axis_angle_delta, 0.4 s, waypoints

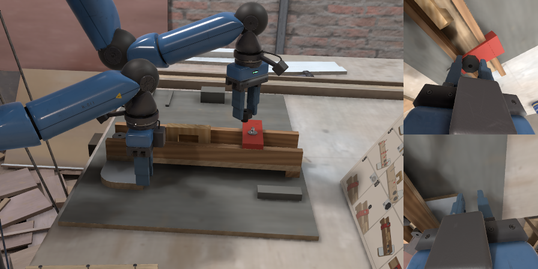R 360 41 879, 0 0 -100, 14 -99 1, 29. L 545 263 956, 0 -1 -100, 62 78 0, 36. Base. Camera 654 -749 1411, -19 87 -46, 98 22 2

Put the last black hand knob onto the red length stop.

right position: 0.0 -0.1 -0.1; rotation: 0.50 0.32 0.80 0.8
left position: 0.2 1.1 -0.4; rotation: 0.04 0.01 1.00 7.0; gripper: 0.0
base: 0.0 0.1 0.0
